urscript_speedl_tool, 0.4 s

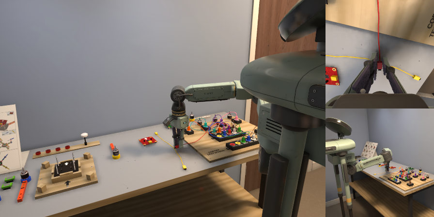R 58 499 966, 0 100 0, 57 0 -82, 13. Base. Camera 539, -1 31 95, 100 5 0

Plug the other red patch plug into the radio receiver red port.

speedl(in_tool([0.142, 0.071, -0.181, 0.18, 0.43, -0.99]), a=5)
rq_move(234)
set_base([0.000, 0.000, 0.000])
